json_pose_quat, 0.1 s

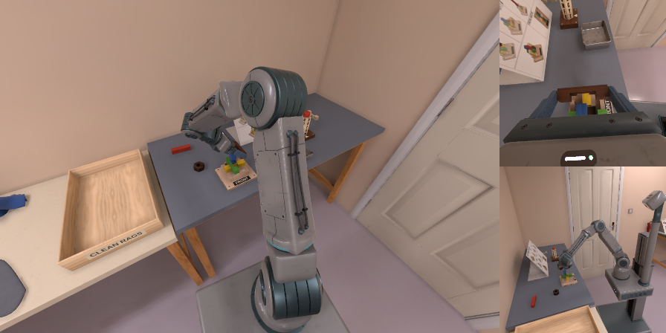R 572 -64 137, 11 -68 -73, -99 -15 -1, 95. Base. Camera -1 119 635, 65 -27 -71, -39 -92 0
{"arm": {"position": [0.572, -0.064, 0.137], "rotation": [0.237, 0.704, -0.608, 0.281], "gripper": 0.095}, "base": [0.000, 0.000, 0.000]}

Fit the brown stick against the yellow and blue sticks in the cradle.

{"arm": {"position": [0.571, -0.064, 0.104], "rotation": [0.243, 0.701, -0.607, 0.284], "gripper": 0.085}}
